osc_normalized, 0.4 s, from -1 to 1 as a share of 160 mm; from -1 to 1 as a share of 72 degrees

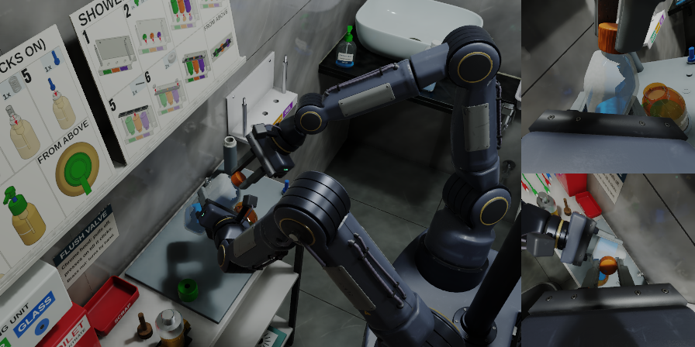R 535 7 252, 54 38 -75, 81 -50 32, 31. L 596 34 175, 71 -67 -24, -63 -43 -65, 56. Base. Camera 100 729 1098, 34 -63 -70, -88 -48 1

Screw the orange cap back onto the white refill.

[0.001, 0.002, -0.001, 0.234, 0.166, -0.335, 0.17, 0.000, 0.002, 0.000, 0.000, 0.000, 0.000, 0.07, 0.000, 0.000, 0.000]
